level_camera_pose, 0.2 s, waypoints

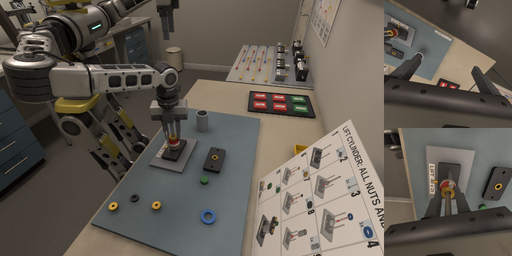R -84 426 535, 0 100 0, 100 0 -2, 28. L -94 167 826, 0 100 0, 7 0 100, 110. Base. Camera 526, -3 60 80, 100 5 0
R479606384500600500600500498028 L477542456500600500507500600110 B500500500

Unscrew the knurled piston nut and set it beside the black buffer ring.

R479606384500600500562500579000
